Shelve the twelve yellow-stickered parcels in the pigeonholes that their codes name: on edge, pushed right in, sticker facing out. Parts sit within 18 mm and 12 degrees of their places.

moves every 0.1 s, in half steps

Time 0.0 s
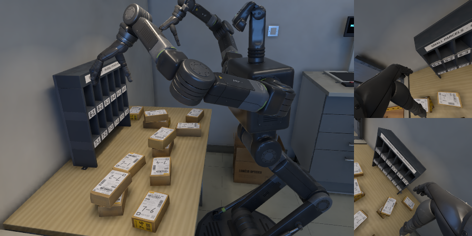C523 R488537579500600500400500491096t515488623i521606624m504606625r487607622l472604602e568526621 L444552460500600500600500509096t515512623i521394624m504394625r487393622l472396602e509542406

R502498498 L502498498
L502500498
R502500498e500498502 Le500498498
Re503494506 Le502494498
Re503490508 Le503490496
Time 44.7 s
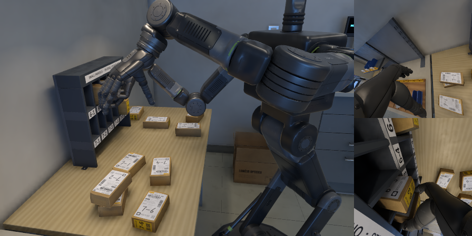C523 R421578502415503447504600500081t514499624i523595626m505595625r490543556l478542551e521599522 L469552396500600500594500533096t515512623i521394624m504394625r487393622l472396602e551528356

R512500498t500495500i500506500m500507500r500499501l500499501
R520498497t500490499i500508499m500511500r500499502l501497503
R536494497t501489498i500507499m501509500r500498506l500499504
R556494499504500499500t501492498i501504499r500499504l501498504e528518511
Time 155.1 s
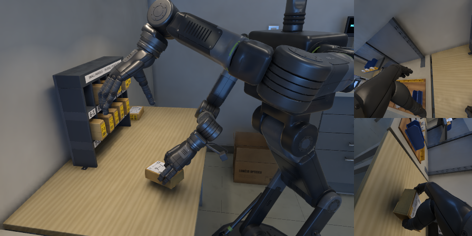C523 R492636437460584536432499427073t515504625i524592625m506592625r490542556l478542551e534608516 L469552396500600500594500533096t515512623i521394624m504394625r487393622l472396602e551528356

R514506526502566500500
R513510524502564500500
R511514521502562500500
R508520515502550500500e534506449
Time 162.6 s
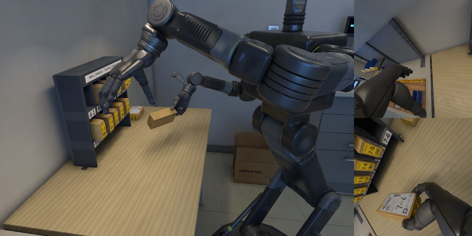C523 R489613532453530417473585546073t516503624i524591625m506591625r490542556l478542551e595599566 L469552396500600500594500533096t515512623i521394624m504394625r487393622l472396602e551528356

R478484598459554483500
R470484595458554487500
R457486588457556492500
R445490576457554498500
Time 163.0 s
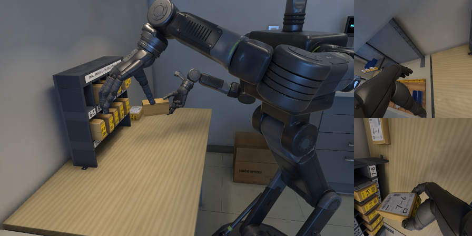C523 R482610553425513435497597524073t516503624i524591625m506591625r490542556l478542551e593602563 L469552396500600500594500533096t515512623i521394624m504394625r487393622l472396602e551528356

R441492560462548501500
R447494539470538502500
R462494521480526501500
R481496509490514501500
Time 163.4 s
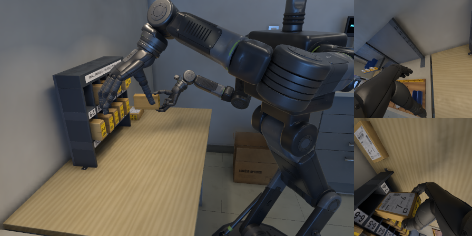C523 R470609563410501456500600501073t517503624i524591625m506591625r490542556l478542551e584606559 L469552396500600500594500533096t515512623i521394624m504394625r487393622l472396602e551528356

R492498503
R498498498500502502500
hold
Rt499523499r500501500
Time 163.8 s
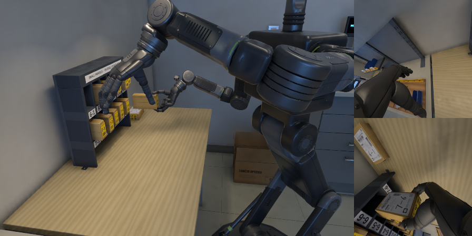C523 R469609564409500459500600500073t517503624i524591625m506591625r490542556l478542551e584607558 L469552396500600500594500533096t515512623i521394624m504394625r487393622l472396602e551528356

hold
hold
R494496499
R484496500502502500500
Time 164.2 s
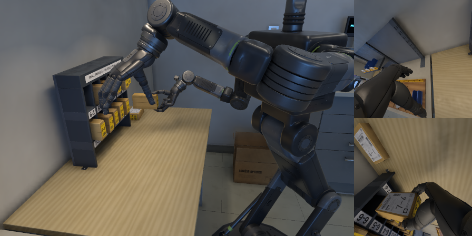C523 R469609564409500459500600500073t516503624i524591625m506591625r490543556l478542551e583607558 L469552396500600500594500533096t515512623i521394624m504394625r487393622l472396602e551528356

R470496504504502499500
R460498505
R452498506
R449498509502500502500
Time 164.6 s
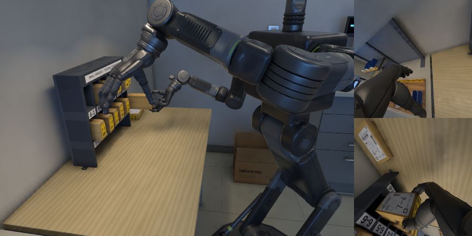C523 R461609565409501460500600502073t516503624i524591625m506591625r490543556l478542551e576606560 L469552396500600500594500533096t515512623i521394624m504394625r487393622l472396602e551528356

R447496509
R445496509
R445500509
R441500510e445482513
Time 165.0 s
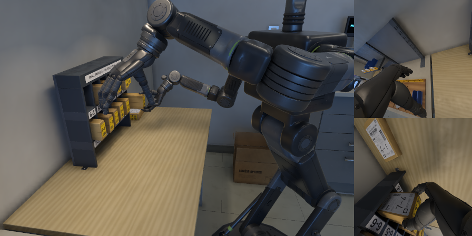C523 R449609567409501459500600502073t516503624i524591625m506591625r490543556l478542551e565604562 L469552396500600500594500533096t515512623i521394624m504394625r487393622l472396602e551528356

R441500512
R443500511
R453502508
R460500505
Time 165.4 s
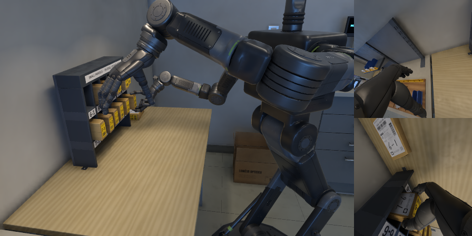C523 R437610570409501459500600502073t516503624i524591625m506591625r490543556l478542551e554601563 L469552396500600500594500533096t515512623i521394624m504394625r487393622l472396602e551528356

R474500503
R484498502
R494498501
R498496500
